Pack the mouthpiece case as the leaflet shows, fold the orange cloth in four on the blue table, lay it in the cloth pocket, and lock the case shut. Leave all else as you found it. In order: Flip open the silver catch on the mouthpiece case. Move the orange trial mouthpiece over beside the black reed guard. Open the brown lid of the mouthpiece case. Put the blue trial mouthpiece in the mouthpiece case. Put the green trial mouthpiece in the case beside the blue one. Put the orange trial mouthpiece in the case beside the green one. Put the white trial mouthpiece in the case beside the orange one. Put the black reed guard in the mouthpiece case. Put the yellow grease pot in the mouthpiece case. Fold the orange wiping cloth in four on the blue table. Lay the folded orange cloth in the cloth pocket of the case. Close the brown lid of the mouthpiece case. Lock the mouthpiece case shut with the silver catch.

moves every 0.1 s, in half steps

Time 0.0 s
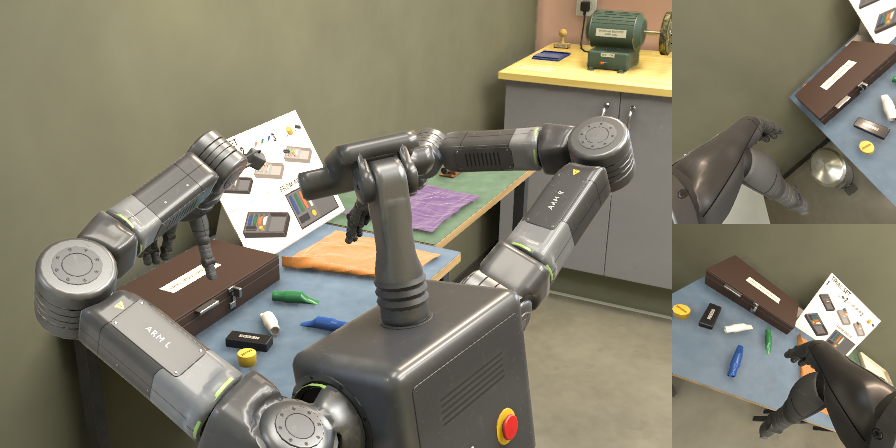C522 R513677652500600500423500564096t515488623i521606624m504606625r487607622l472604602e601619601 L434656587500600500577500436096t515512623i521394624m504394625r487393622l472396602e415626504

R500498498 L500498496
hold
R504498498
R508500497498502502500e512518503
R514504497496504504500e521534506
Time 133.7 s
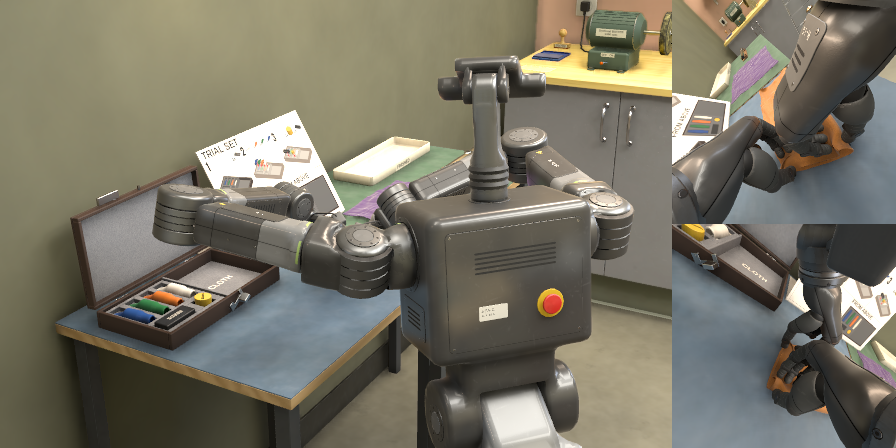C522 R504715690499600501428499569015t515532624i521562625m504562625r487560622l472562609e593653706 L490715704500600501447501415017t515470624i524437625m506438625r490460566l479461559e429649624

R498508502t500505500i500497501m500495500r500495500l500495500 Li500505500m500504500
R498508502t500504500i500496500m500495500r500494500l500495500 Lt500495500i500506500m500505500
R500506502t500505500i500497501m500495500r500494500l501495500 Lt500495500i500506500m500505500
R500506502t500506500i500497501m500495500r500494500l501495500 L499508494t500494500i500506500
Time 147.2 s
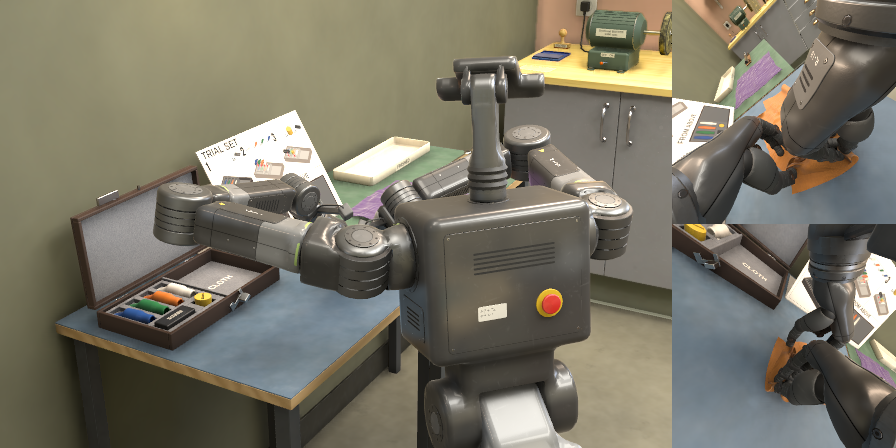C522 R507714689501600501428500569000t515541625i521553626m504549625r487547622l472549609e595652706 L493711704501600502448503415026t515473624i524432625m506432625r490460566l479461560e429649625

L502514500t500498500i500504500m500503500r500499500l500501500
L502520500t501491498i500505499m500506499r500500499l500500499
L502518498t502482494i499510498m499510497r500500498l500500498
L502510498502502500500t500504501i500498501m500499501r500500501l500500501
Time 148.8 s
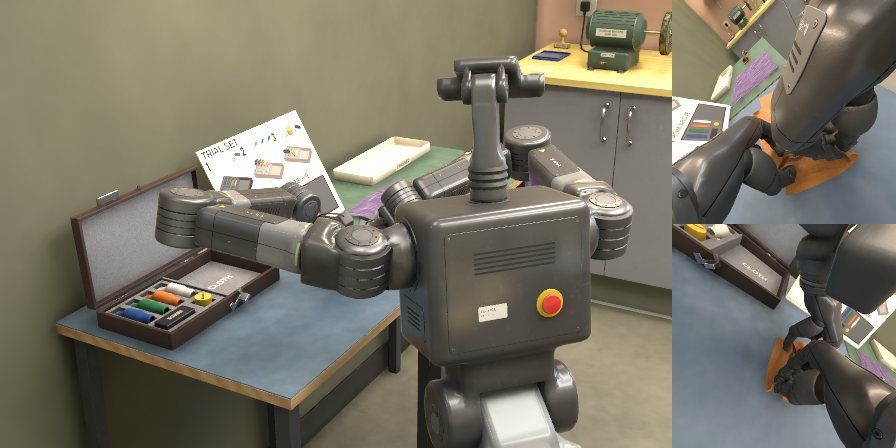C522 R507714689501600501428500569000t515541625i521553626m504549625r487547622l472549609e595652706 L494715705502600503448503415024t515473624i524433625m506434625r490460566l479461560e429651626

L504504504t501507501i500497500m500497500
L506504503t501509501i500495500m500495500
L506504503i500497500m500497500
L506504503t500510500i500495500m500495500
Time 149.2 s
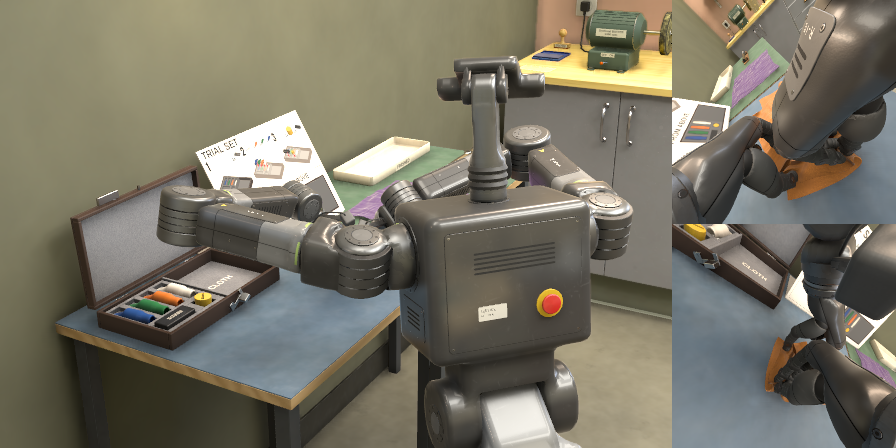C522 R507714689501600501428500569000t515541625i521553626m504549625r487547622l472549609e595652706 L495715706501600502448503415034t515478624i524429626m506429625r490460566l479461560e430651627

L504504504i500497500m500497500
L504504504t501511500i500495500m500495500
L504504502i500497500
L504504502t501511500i500495500m500495500
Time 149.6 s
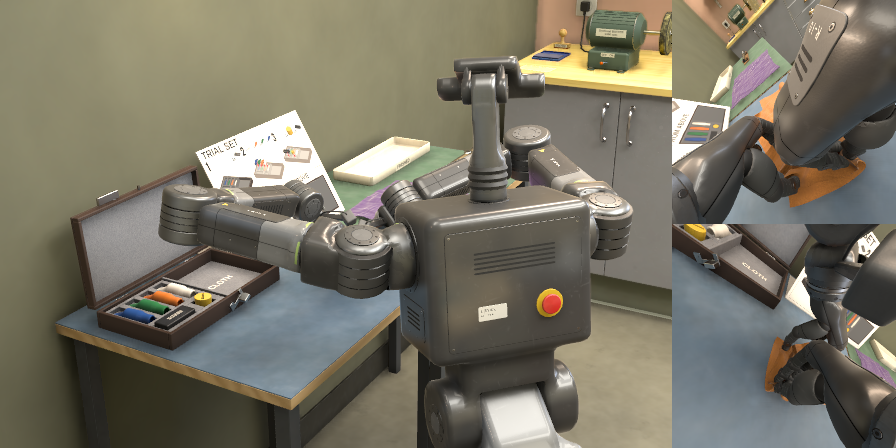C522 R507714689501600501428500569000t515541625i521553626m504549625r487547622l472549609e595652706 L495715707502600502448503415047t515486624i524424626m506424625r490460566l479461560e430651628

L504504502
L506504503t501510500i500495500m500495500
L506504503
L506504503t501509500i500495500m500494500
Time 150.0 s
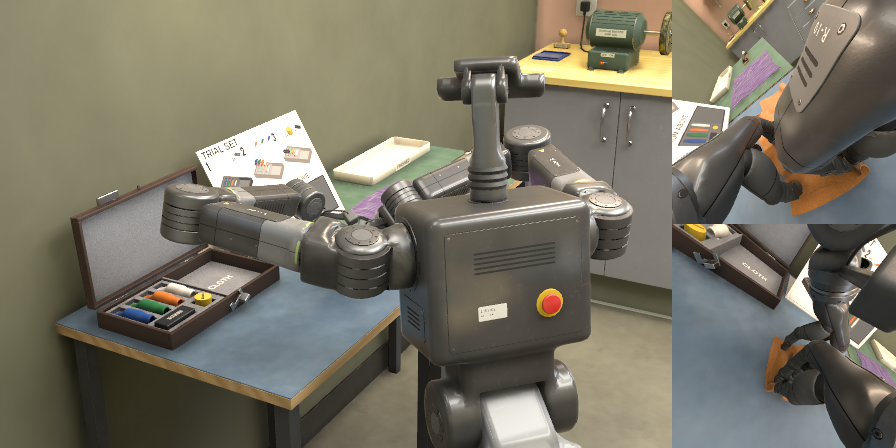C522 R507714689501600501428500569000t515541625i521553626m504549625r487547622l472549609e595652706 L496715708501600502448503415059t515493624i524419626m506419625r490460566l479461560e431651630

L504504504i500496500m500496500
L504504502t501508500i500494500m500494500
L504504502i500496500
Lt501504500
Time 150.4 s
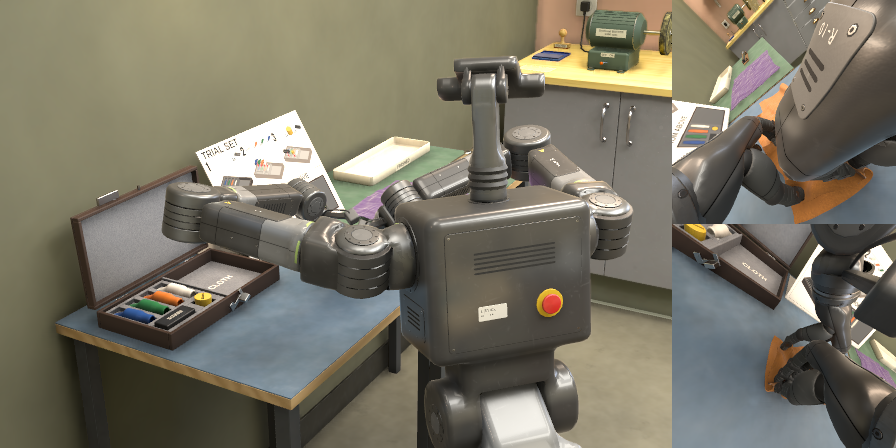C522 R507714689501600501428500569000t515541625i521553626m504549625r487547622l472549609e595652706 L497715709501600502448503415071t515500624i524413626m506413625r490460566l479461560e431651631

Lt501501500m500499500
Lt500494501i500502500m500503500l500500499
Lt500485501i499506500m500507500r500500497l500500498
Lt501477500i499509500m500510499l500500497
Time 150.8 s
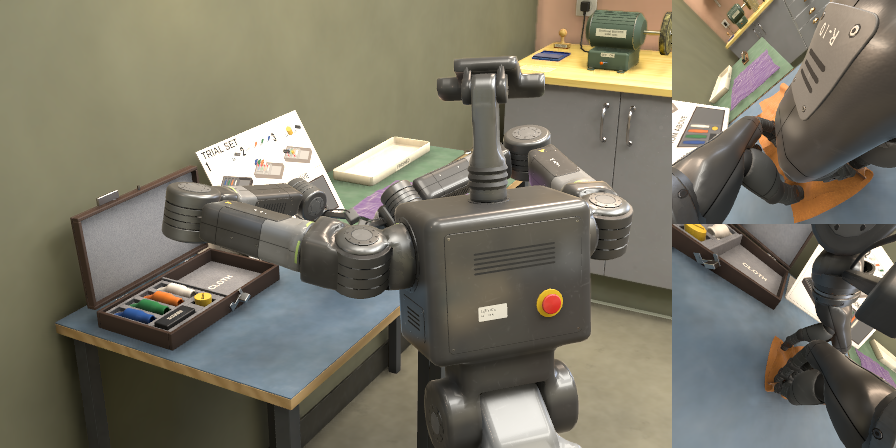C522 R507714689501600501428500569000t515541625i521553626m504549625r487547622l472549609e595652706 L496715709501600502448502415063t515495625i523417626m506417625r490460564l479461558e432651631

L502498500500500500500i499508500r500500497
L502492500t501486499m500505499r500500497l501499497
R502498500 L502484500t501493499i500506499m500506500r500500497
L504476498t500498499i501506499m500506500l501499498
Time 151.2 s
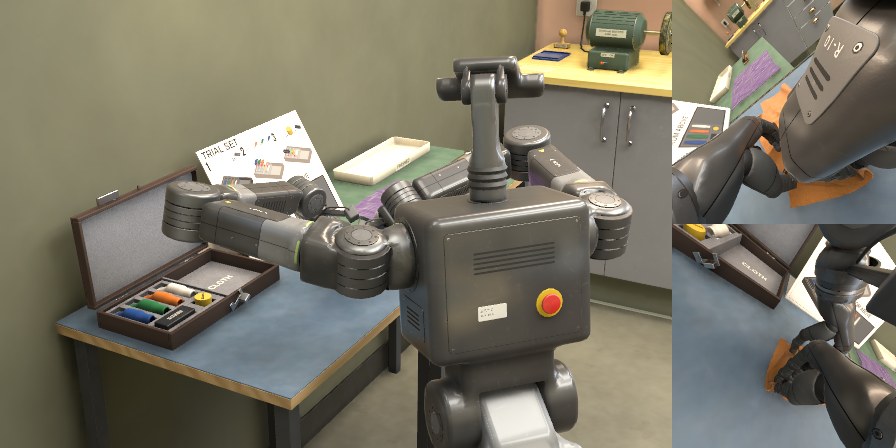C522 R507714689501600500428500569000t515541625i521553626m504549625r487547622l472549609e595652706 L496714709501600502448502415037t516477624i523425625m506426624r490460561l479460555e432650631

L504474498t499507500i501498500m500497501r500500505l500501504
L504480498502500500500t499513501i501490501m500489501
L502490500t499516501i500486501m500486501
Li500490500
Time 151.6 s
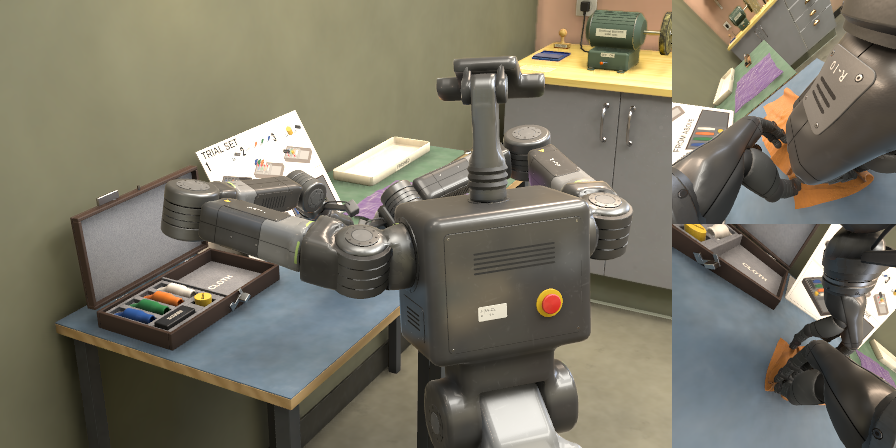C522 R507714689501600501428500569000t515541625i521553626m504549625r487547622l472549609e595652706 L497711709501600503448503415060t515490625i524415626m506416625r490460566l479461559e431649630

Lm500495500
Lt500497500m500501500
L500502500t500495500i500506500m500505500
L498510500498500502500t500491500i500511500
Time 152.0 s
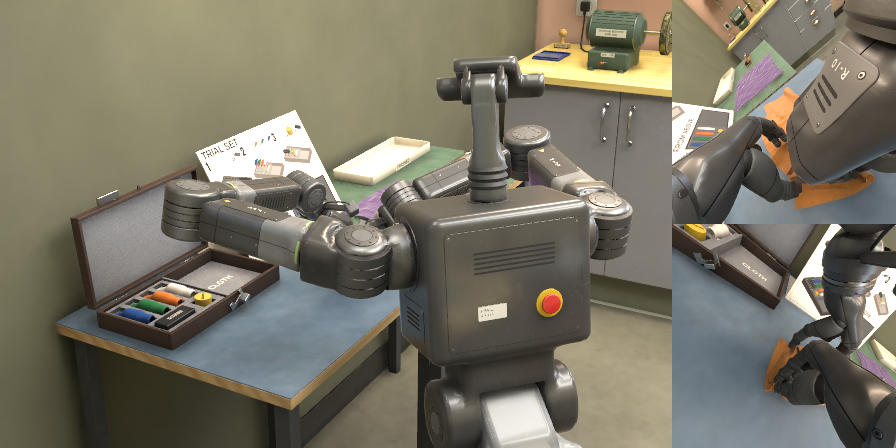C522 R507714689501600501428500569000t515541625i521553626m504549625r487547622l472549609e595652706 L496711709501600503448503415059t515490625i524416626m506416625r490460566l479461559e431649630

L498514504496500502500t500496500m500505500
L505512510496500502500t500497500i500505500m500505500
L511506517t500501500m500502500
L518502523498500502500t501491499i500505499m500504499r500500499l500500499
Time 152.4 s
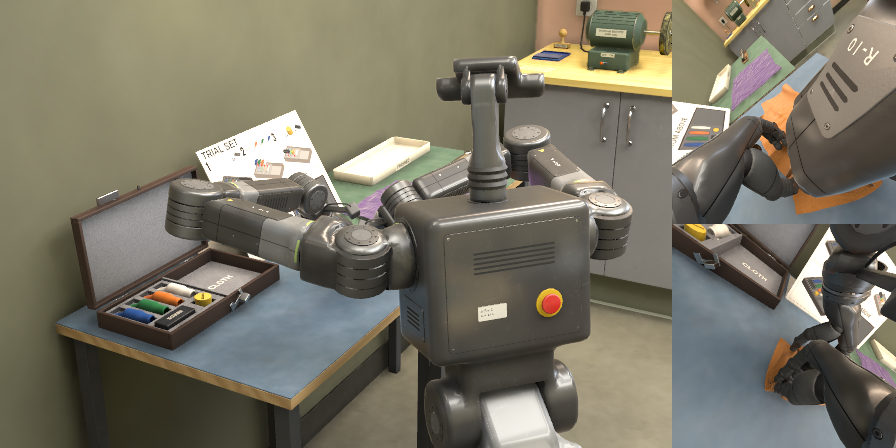C522 R507714689501600501428500569000t515541625i521553626m504549625r487547622l472549609e595652706 L497714712500600500448500415049t515486625i524423626m506421625r490460566l479461559e433650633

L522498526t500499500i500501500m500502500r499500500l500500501
L522494524500500500500t500495500i500503500m500504500l500499500
L515484513502500498500t501488498i499507499m500508499r500500498l500499498
L500472496504500498500t500501500i500498500m500499500r501500500l501500500
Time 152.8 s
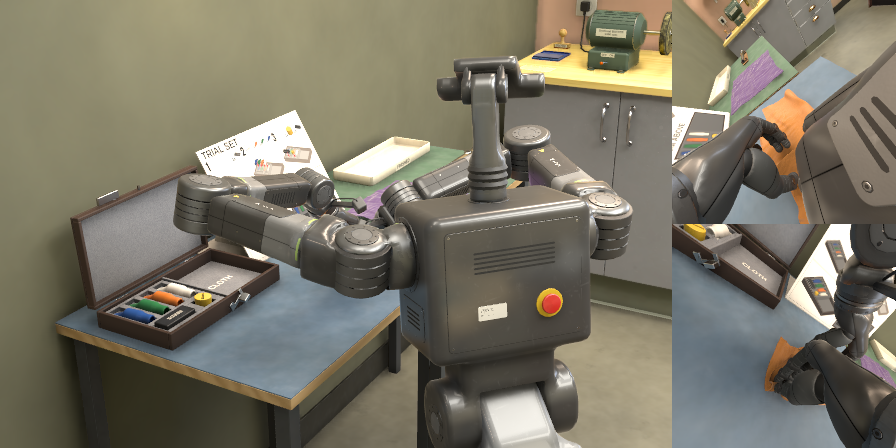C522 R507714689501600501428500569000t515541625i521553626m504549625r487547622l472549609e595652706 L500712716501600500448500415033t516477624i523429625m506427625r490460565l479460558e435650638

L486472473506500498500t500503500m500498500r500500501l500501501
L481482465506500498500
hold
hold
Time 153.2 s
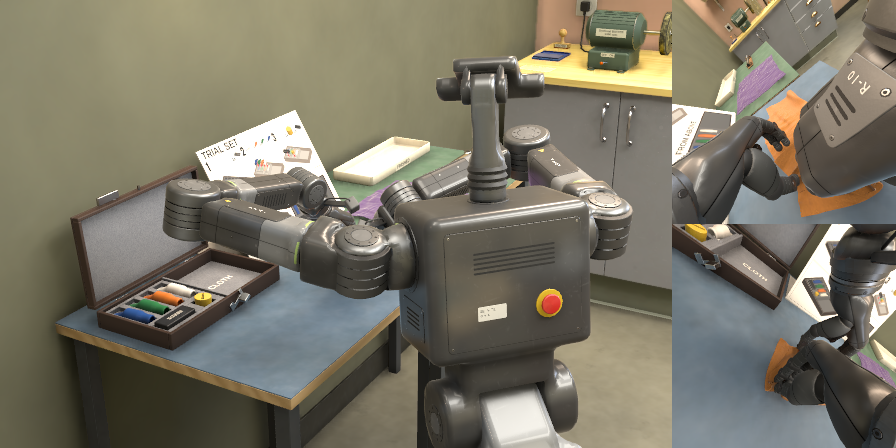C522 R507714689501600501428500569000t515541625i521553626m504549625r487547622l472549609e595652706 L497709711502600503448504415044t515482624i524423625m506424625r490460566l478461560e432650631

L504500500500500500500t500501500
hold
hold
L495498484502500500500t500498500i500502500m500501500
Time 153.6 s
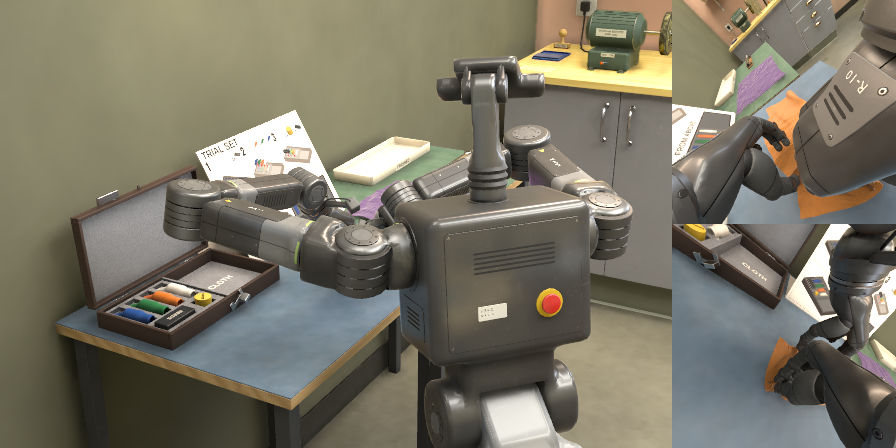C522 R507714689501600501428500569000t515541625i521553626m504549625r487547622l472549609e595652706 L497710711502600503448504415045t515483624i524423625m506424625r490460566l478461560e432650631

L485500469t500495500i500505500m500504500
L478500458504500498500
L476502456t500495500i500505500m500504500
L483508465502500498500t500496500i500505500m500504500
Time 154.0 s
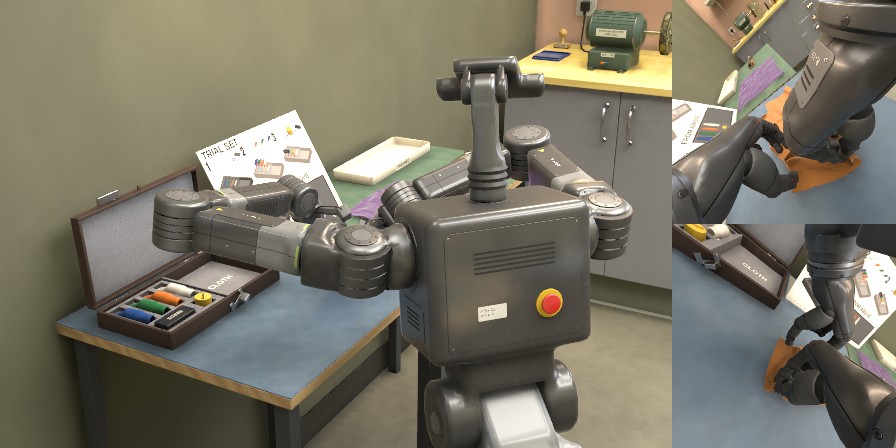C522 R507714689501600501428500569000t515541625i521553626m504549625r487547622l472549609e595652706 L493710704503600506448506415034t515478624i524429625m506428625r490460566l478461560e428651623

L490516477t500496500m500504500
L497520488t500496500m500502500r500500499l501500499
L500522496t501486496i499507498m500506498r500500497l501499498
Lt500498500i500501500m500501500r501500500l501500500
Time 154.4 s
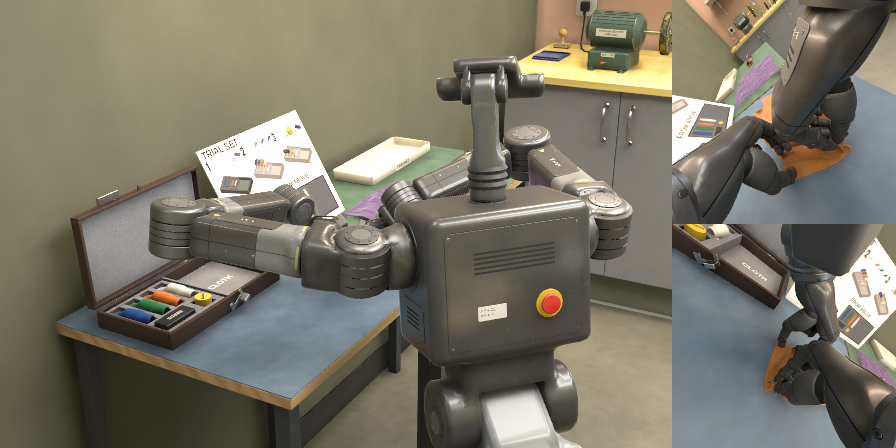C522 R507714689501600501428500569000t515541625i521553626m504549625r487547622l472549609e595652706 L492715702504600505448507415019t516469623i523435624m506433624r490460565l479461559e427654620

Lt500502501i500499501r500500501
L502498500t499507502i500496501l500500501
Li500498500m500499501
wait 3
L502502498
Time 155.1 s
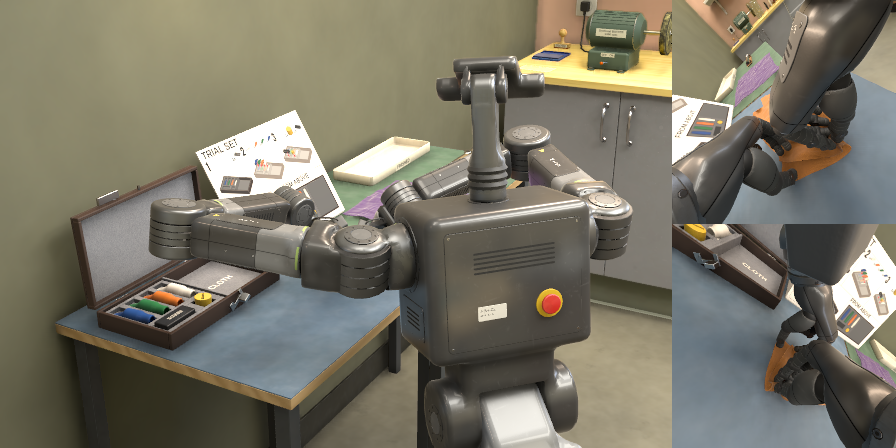C522 R507714689501600501428500569000t515541625i521553626m504549625r487547622l472549609e595652706 L492715702504600505448507415027t515474625i523432625m506432625r490460566l479461560e427654620

L504506498
L504510500
L502512500
L502510500500500500500
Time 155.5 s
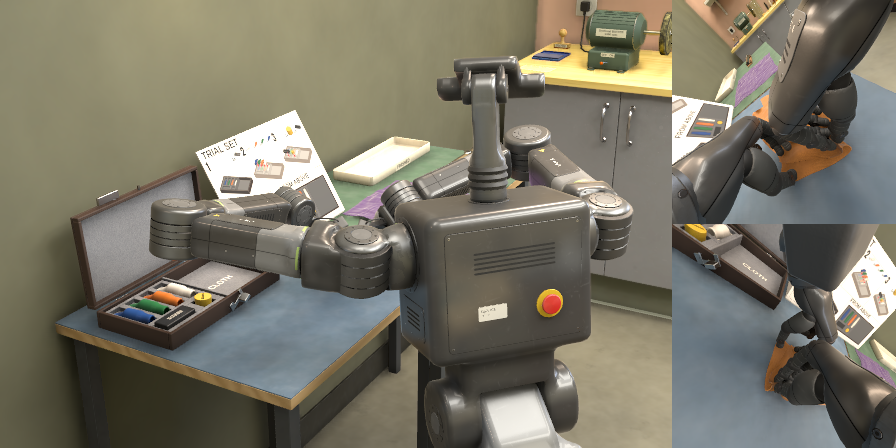C522 R507714689501600501428500569000t515541625i521553626m504549625r487547622l472549609e595652706 L492715702504600506448507415027t514475624i523432625m506433625r490460566l479461560e427654621

Lt501496500i500502500m500502500
L502510500t501494500i500504500m500505500
L504510502i500504500
L504508506t501495500i500504500m500505500
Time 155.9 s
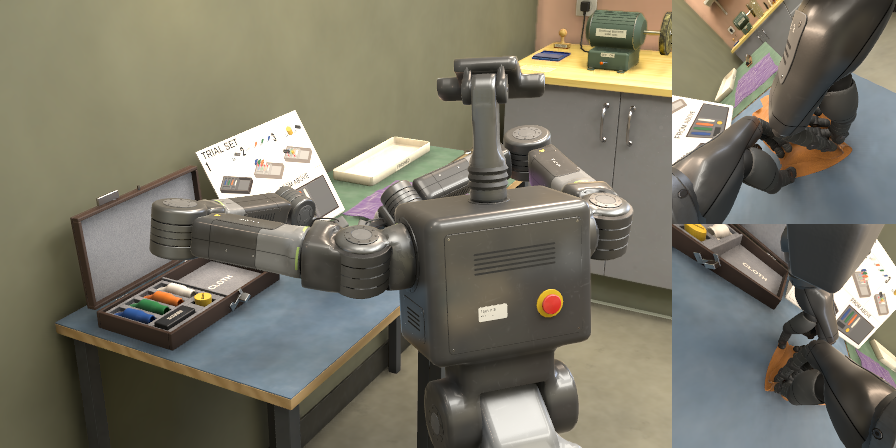C522 R507714689501600501428500569000t515541625i521553626m504549625r487547622l472549609e595652707 L492715702504600506448507415019t515471624i523436625m506437625r490460566l479461560e427654621

L506508505t500495500i500504500m500505500
L506508505i500504500
L506508503t500496500i500504500m500504500
L504508504t500496500i500504500m500504500
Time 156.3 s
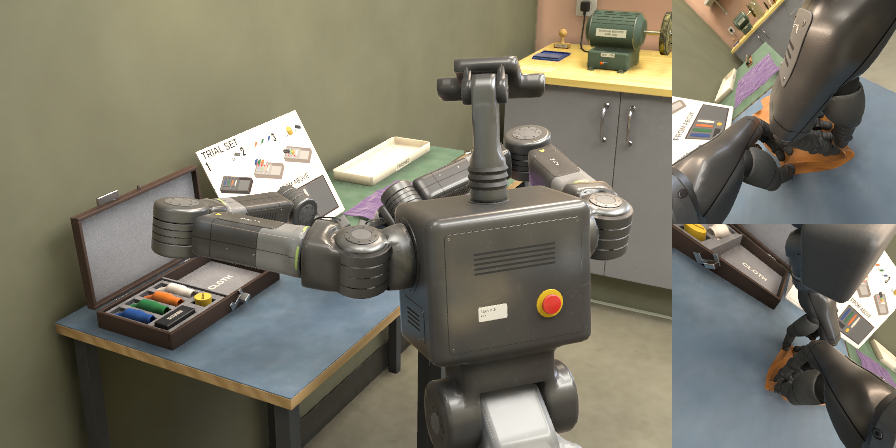C522 R507714689501600501428500569000t515541625i521553626m504549625r487547622l472549609e595652707 L493715703504600506448507415010t514467624i523441625m506443625r490460566l479461560e428654622

L506508503t501496500i500504500m500504501
L506508505t501495500i500504500m500504501
L506508505t501499500i500505500m500504501
Li500505500m500504500
